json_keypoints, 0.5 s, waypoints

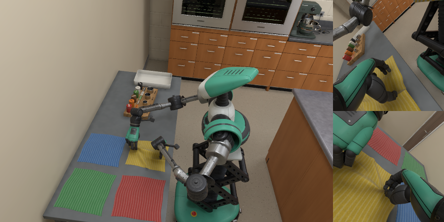R 530 103 46, -1 0 -100, 5 100 0, 0, tips 16 47 121, 24 57 125, 5 54 125, -10 43 56, -22 42 51. L 363 117 37, 1 -1 -100, 5 100 -1, 56, tips 15 -11 124, 24 -82 125, 6 -82 125, -10 -40 66, -21 -39 60. Base. Camera 312 1149 1190, 3 -78 -62, -99 -10 7
{"right": {"points": [530.4, 103.2, 166.4, 529.1, 93.3, 46.4, 530.2, 113.3, 46.4], "thumb": [16.1, 46.7, 121.5], "index": [24.0, 57.0, 124.6], "middle": [5.1, 53.5, 124.8], "ring": [-10.0, 43.3, 55.8], "little": [-22.0, 41.8, 51.0]}, "left": {"points": [361.2, 118.5, 157.0, 364.5, 154.8, 36.6, 360.7, 79.2, 37.5], "thumb": [14.7, -11.3, 124.1], "index": [23.6, -82.0, 125.3], "middle": [6.1, -82.0, 125.1], "ring": [-9.8, -40.1, 65.8], "little": [-21.2, -38.6, 59.6]}, "base": [0.0, 0.0, 0.000]}

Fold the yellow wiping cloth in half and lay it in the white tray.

{"right": {"points": [530.4, 103.4, 166.4, 529.2, 93.5, 46.4, 530.2, 113.5, 46.4], "thumb": [18.1, 62.6, 113.4], "index": [22.1, 48.4, 121.3], "middle": [5.1, 42.4, 118.6], "ring": [-10.1, 43.5, 55.6], "little": [-21.4, 41.3, 50.7]}, "left": {"points": [366.6, 119.3, 153.3, 370.0, 158.5, 32.9, 366.0, 77.0, 33.8], "thumb": [14.7, -8.3, 124.1], "index": [23.6, -85.0, 125.3], "middle": [6.1, -85.0, 125.1], "ring": [-9.9, -40.1, 65.7], "little": [-21.0, -38.7, 59.7]}, "base": [0.0, 0.1, 0.000]}
